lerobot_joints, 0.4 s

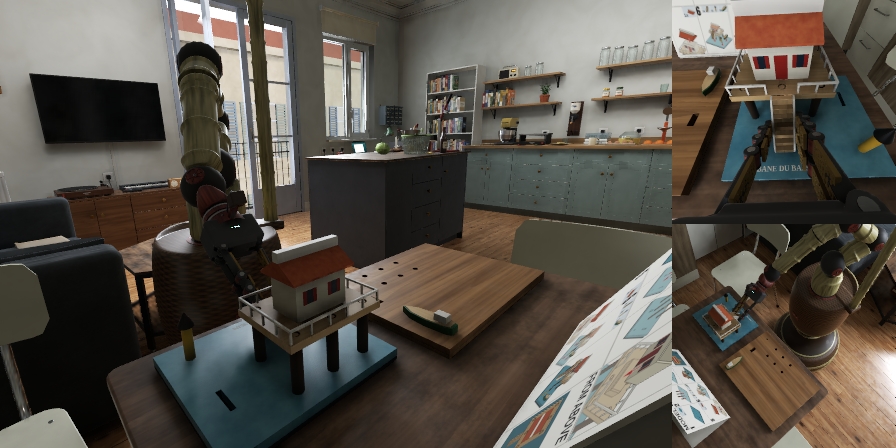R joints 19 -53 97 93 105 22 57, 548 -75 806, 78 10 -62, 13 -99 0, 33. Torso joints 54. Camera 1006 -272 1062, -79 56 -25, 58 81 -3
{"j1.pos": 19.2, "j2.pos": -52.8, "j3.pos": 96.8, "j4.pos": 93.1, "j5.pos": 105.0, "j6.pos": 21.6, "j7.pos": 56.6, "grip.pos": 25, "t1.pos": 53.6}

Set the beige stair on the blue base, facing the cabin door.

{"j1.pos": 19.0, "j2.pos": -51.9, "j3.pos": 96.1, "j4.pos": 93.2, "j5.pos": 104.5, "j6.pos": 21.3, "j7.pos": 57.2, "grip.pos": 39, "t1.pos": 53.5}
